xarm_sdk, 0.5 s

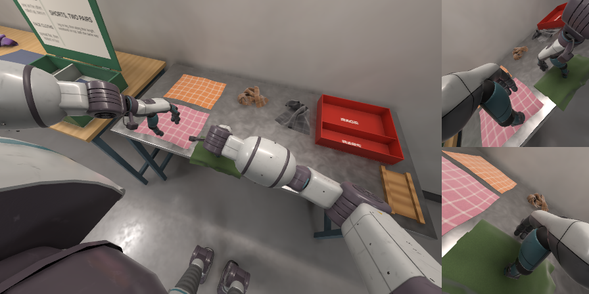R 545 199 22, 2 1 -100, 99 11 2, 86, tips 21 4 153, 30 110 155, 6 111 154. L 457 407 163, 7 -3 -100, -96 25 -8, 60, tips 22 -18 153, 30 -98 154, 6 -98 154. Base. Head 24 57. Camera 155 28 671, 49 22 -84, 41 -91 0
right.set_servo_cartesian([545.1, 198.8, 22.3, 178.6, -0.5, 96.4])
right.set_gripper_position(616)
right.move_thumb(21.2, 3.9, 153.2)
right.move_index(29.9, 110.4, 154.9)
right.move_middle(5.6, 110.5, 154.5)
left.set_servo_cartesian([456.8, 406.9, 163.1, -175.5, -0.3, -104.8])
left.set_gripper_position(429)
left.move_thumb(21.6, -17.6, 153.0)
left.move_index(30.0, -97.9, 154.4)
left.move_middle(5.7, -98.1, 154.4)
base.move(0.0, 0.0, 0.0)
head.move(24.1, 57.4)

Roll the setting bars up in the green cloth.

right.set_servo_cartesian([545.5, 198.8, 21.2, 178.4, -0.5, 96.3])
right.set_gripper_position(542)
right.move_thumb(21.3, 12.9, 153.1)
right.move_index(29.9, 107.2, 154.9)
right.move_middle(5.7, 107.3, 154.4)
left.set_servo_cartesian([457.1, 407.0, 163.0, -175.5, -0.3, -104.8])
left.move_thumb(21.8, -18.1, 153.0)
left.move_index(30.0, -97.8, 154.3)
left.move_middle(5.8, -98.1, 154.3)
head.move(24.0, 57.3)
